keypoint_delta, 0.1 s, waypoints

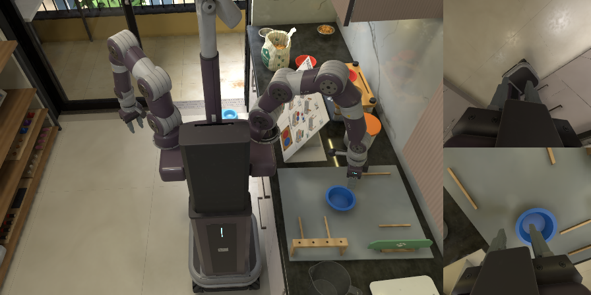R 466 1151 780, 11 99 -3, -29 0 -96, 50. L -433 1149 1093, 0 100 0, 74 0 67, 36. Base. Camera 1260, -3 77 64, 100 4 0

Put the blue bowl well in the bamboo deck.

R481509481505500493493499497 L500500501501500499501500499
